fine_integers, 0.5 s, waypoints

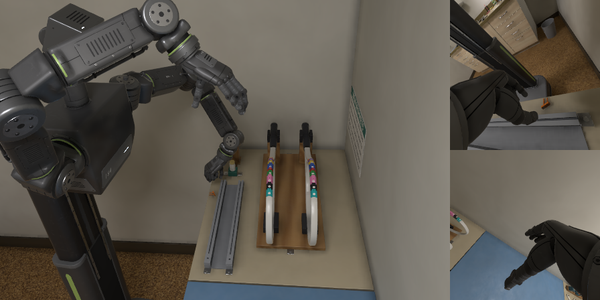R 483 -142 722, 0 0 -100, 100 0 0, 81, tips 13 -10 103, 18 89 104, 3 90 105, -11 90 102, -24 88 86. L 280 394 92, 2 9 -100, 85 52 6, 21, tips 13 -15 105, 13 -61 105, 5 -37 62, -8 -33 56, -18 -33 50. Base. Camera 683 -836 1097, -23 80 -56, 97 22 -8
48296,-14218,72232,-22212,-22211,40,8060,1253,-1036,10329,1775,8899,10427,330,8962,10528,-1055,8990,10218,-2367,8784,8576,28049,39412,9222,-15210,-27105,-1342,2085,1278,-1520,10471,1256,-6079,10514,549,-3652,6200,-815,-3344,5554,-1813,-3292,5024,0,0,0

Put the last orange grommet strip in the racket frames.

48342,-14308,72205,-22216,-22211,30,8060,1252,-1034,10329,1776,8898,10428,330,8961,10529,-1056,8989,10218,-2367,8783,8577,26392,40047,5560,-15804,-27714,-1454,480,1275,-2731,10482,1281,-5125,10534,473,-3663,6179,-821,-3352,5469,-1799,-3294,5032,54,7,-1
